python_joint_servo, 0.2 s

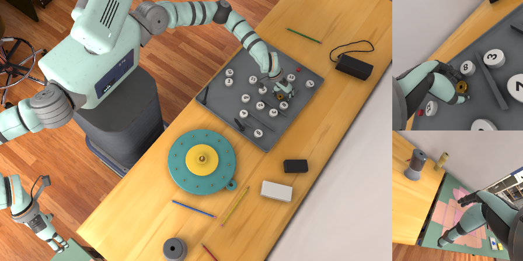R joints 126 141 -95 131 -121 88 -169, 361 -481 263, 1 0 -100, 94 -34 1, 81, tips 13 -10 103, 18 89 104, 3 90 105. L joints 42 68 -30 87 66 -67 61, 606 437 16, 0 0 -100, -97 -26 0, 35, tips 13 -16 104, 20 -63 105, 5 -63 105. Torso joints 157. Base. Camera 718 -310 1198, -23 31 -92, 79 61 1
right.servo_j([2.201, 2.467, -1.664, 2.285, -2.113, 1.534, -2.957])
right.gripper.move(0.081)
right.move_thumb(0.013, -0.010, 0.103)
right.move_index(0.018, 0.089, 0.104)
right.move_middle(0.003, 0.090, 0.105)
left.servo_j([0.730, 1.190, -0.519, 1.511, 1.159, -1.173, 1.058])
left.gripper.move(0.035)
left.move_thumb(0.013, -0.016, 0.104)
left.move_index(0.020, -0.063, 0.105)
left.move_middle(0.005, -0.063, 0.105)
torso.move(0.157)
base.move(0.000, 0.000, 0.000)

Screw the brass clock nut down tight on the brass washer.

right.servo_j([2.201, 2.465, -1.664, 2.285, -2.113, 1.535, -2.956])
left.servo_j([0.730, 1.189, -0.520, 1.509, 1.158, -1.172, 1.057])
left.gripper.move(0.016)
left.move_thumb(0.013, -0.021, 0.104)
left.move_index(0.020, -0.058, 0.105)
left.move_middle(0.005, -0.058, 0.105)
